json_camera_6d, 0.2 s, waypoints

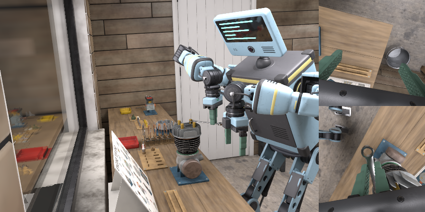R 252 73 1355, 6 97 23, -57 22 -79, 12. L 282 151 1088, 5 97 24, 19 22 -96, 110. Base. Camera 672, -6 -97 -23
{"right": {"position": [0.252, 0.073, 1.355], "rotation": [0.816, 0.080, -0.573, -0.575, 0.223, -0.787], "gripper": 0.012}, "left": {"position": [0.282, 0.151, 1.088], "rotation": [0.980, -0.093, 0.173, 0.190, 0.222, -0.956], "gripper": 0.110}, "base": [0.000, 0.000, 0.000]}

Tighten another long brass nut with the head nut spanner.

{"right": {"position": [0.252, 0.072, 1.354], "rotation": [0.836, 0.072, -0.544, -0.546, 0.216, -0.810], "gripper": 0.000}, "left": {"position": [0.283, 0.150, 1.088], "rotation": [0.980, -0.093, 0.173, 0.190, 0.222, -0.956], "gripper": 0.110}, "base": [0.000, 0.000, 0.000]}
